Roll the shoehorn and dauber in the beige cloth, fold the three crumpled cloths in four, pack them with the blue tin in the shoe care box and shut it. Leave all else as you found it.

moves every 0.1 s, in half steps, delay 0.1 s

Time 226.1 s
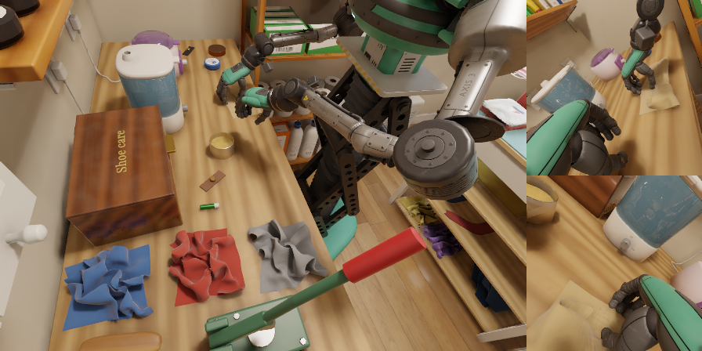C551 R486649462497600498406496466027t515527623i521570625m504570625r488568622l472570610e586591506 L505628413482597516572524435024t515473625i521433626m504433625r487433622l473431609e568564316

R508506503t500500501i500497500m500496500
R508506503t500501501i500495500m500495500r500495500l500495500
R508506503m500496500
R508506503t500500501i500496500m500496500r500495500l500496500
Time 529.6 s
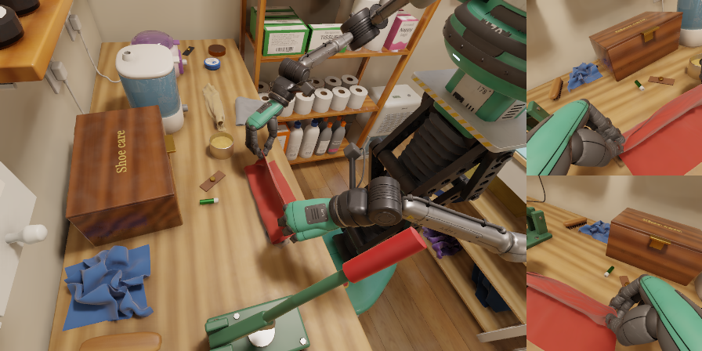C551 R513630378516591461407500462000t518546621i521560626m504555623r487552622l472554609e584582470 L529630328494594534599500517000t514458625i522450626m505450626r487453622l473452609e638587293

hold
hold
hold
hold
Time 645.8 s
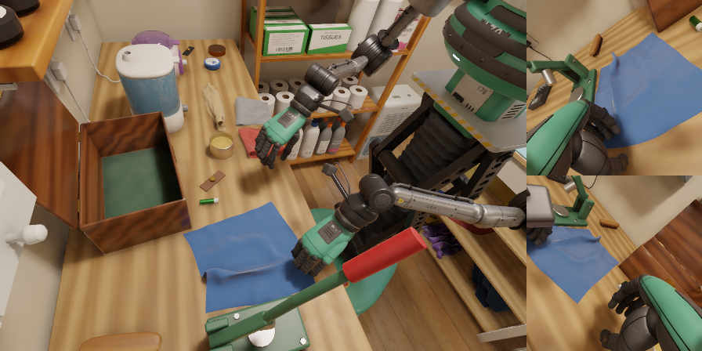C551 R522626369495600495424493436032t515524624i521571626m504570625r487571622l472573609e594593453 L541644315500600500585500553032t515477624i521430625m504429625r487429622l473427609e648595313

R510502499502500500500 L509468485500530502500
R508502499 L508470483500530502500
R506502499 L509470485498530502500
R508502499500502498500 L511468485498530502500
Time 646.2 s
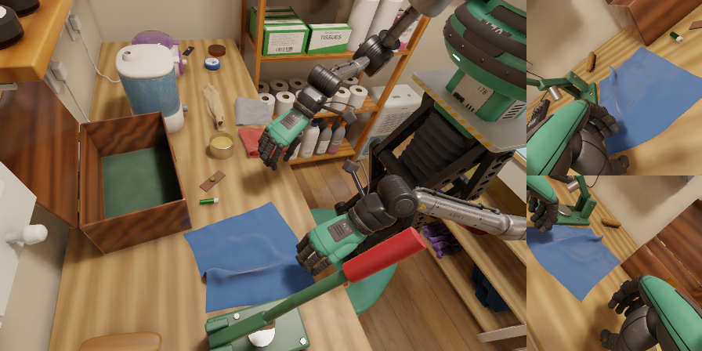C551 R523627368495600496424494436032t515523624i521571626m504570625r487571622l472573609e595593453 L543638312498600499594502534035t515478624i521428625m504428625r487428622l473425609e651592303

R508502499 L511468485500530502500
R508502499 L511470485500528502500
R506500499 L507482489500518502500
hold
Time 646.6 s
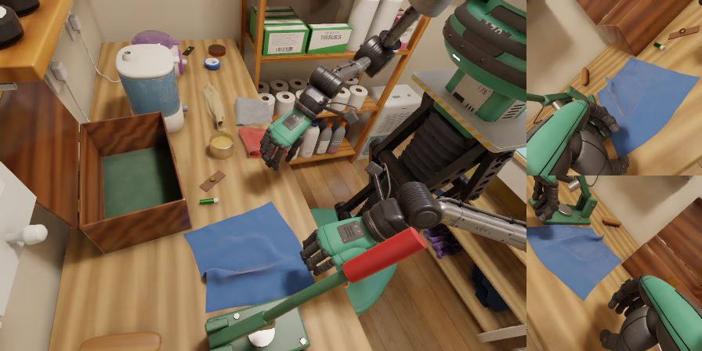C551 R525627368496600496423494436032t515524624i521571626m504570625r487571622l472573609e596593453 L545632309497600499599504515035t515478624i521428625m504428625r487428622l473425609e654587294

hold
hold
hold
R494518474504498498500t500499500i500501499m500501500r500501500l500501500 L497512494500504498500
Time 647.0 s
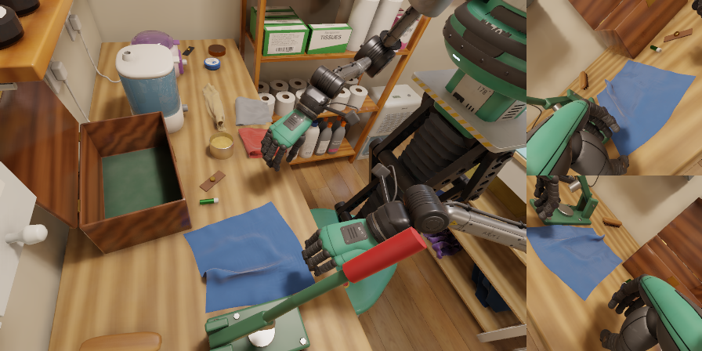C551 R525627368496600496423494436032t515524624i521571626m504570625r487571622l472573609e596593453 L545632309496600499599504514035t515478624i521428625m504428625r487428622l473425609e654587294

R489536449506498495500 L493526487502508496500
R486546433505498493500i500501500 L490534481501510494500
R484546433504498496500e464496443 L490534481501510494500
R486546433504498496500e449486453 L490534483499510494500
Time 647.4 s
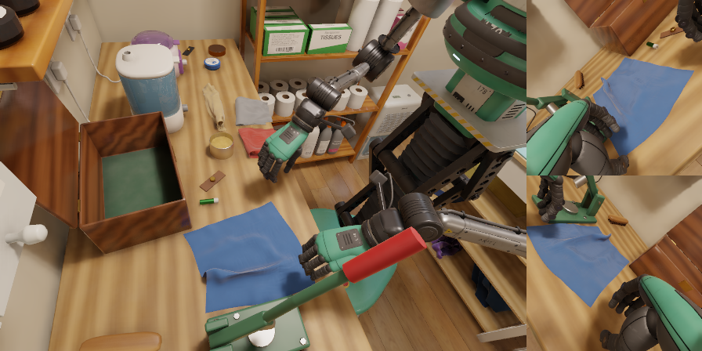C551 R523634359500600499424499435034t515523624i521572625m504571625r487572622l472574609e590593442 L544637307499600500600501508035t515478624i521428625m504428625r487428622l473425609e652586292

R486546439504498496500e442478461 L491534487499510494500
R488546459e451480475 L493538491
R492546479e467484489 L495542492
R497538494500500500500e486494497 L498540498
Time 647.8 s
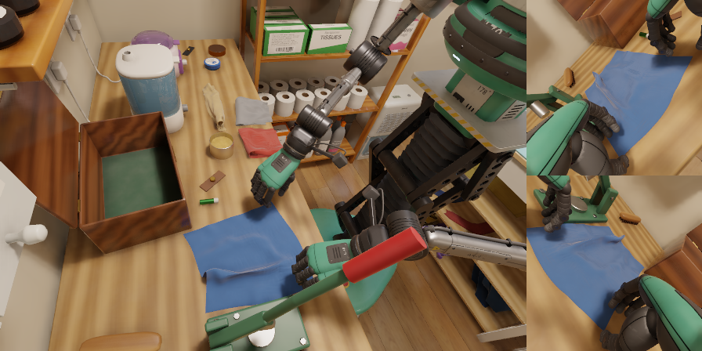C551 R521644348502600502425503434034t515523624i521572625m504571625r487572622l472574609e581590436 L542644304503600500600497503035t515478624i521428625m504428625r487428622l473425609e648586292

R500526500e498498496 L498528500
R502514500e502502498 L500516500
hold
hold
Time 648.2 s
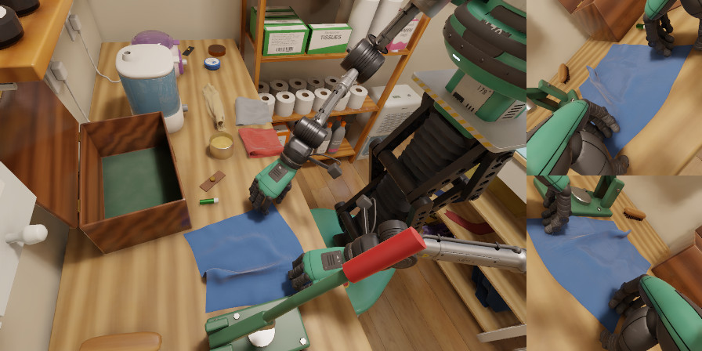C551 R520649348502600502425503434033t515523624i521571625m504571625r487572622l472574609e580589436 L542650304503600500600497503035t515478624i521428625m504428625r487428622l473425609e648587293

R500502502
hold
hold
R519502510500508500500t500496500i500504500m500505500r500504500l500504500 L511500505t500503500i500496500m500496500r500497500l500497500
R538500520500514500500i500505500m500506500 L521500510i500495500m501495500
